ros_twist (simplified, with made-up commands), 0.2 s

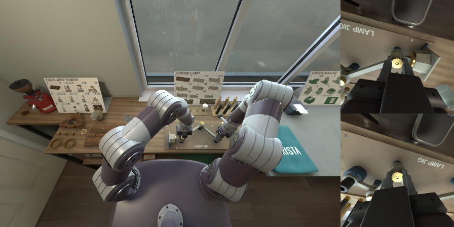R 339 -343 94, 0 0 -100, -45 89 0, 28. L 340 -86 95, -1 1 -100, -5 100 1, 29. Base. Head 0 54. Camera 13 -2 823, 58 0 -81, 0 -100 0

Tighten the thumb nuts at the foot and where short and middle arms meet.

right_twist: {linear: {x: 0.002, y: -0.004, z: 0.009}, angular: {x: -0.01, y: 0.00, z: 0.04}}
right_gripper: {position: 0.000}
left_twist: {linear: {x: 0.000, y: 0.000, z: -0.001}, angular: {x: 0.01, y: 0.00, z: -0.04}}
left_gripper: {position: 0.000}
cmd_vel: {linear: {x: 0.000, y: 0.000}, angular: {z: 0.00}}
head: {pan: 0.00, tilt: 0.00}
